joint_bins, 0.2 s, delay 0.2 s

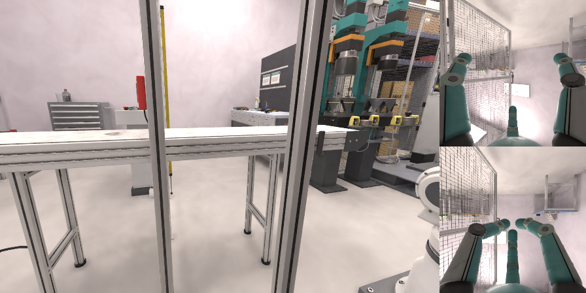R joints 5 16 -28 122 5 -77 -3, 520 -158 949, 88 0 -47, 23 87 44, 12, tips 0 -14 146, 12 7 147, -12 7 147. L joints 1 13 -5 120 47 -68 -55, 521 162 949, 80 -37 -47, 15 88 -44, 142, tips 0 82 147, 71 -41 147, -71 -41 147. Torso joints 484. Base. Camera 734 -968 1014, -21 -95 -24, -98 21 1

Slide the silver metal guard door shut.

128 128 128 128 128 128 128 22 128 128 128 128 128 128 128 128 128 128 128 128 128 128 128 128 255 128 128 128 128 128 128 128 128 128 128 171 126 126
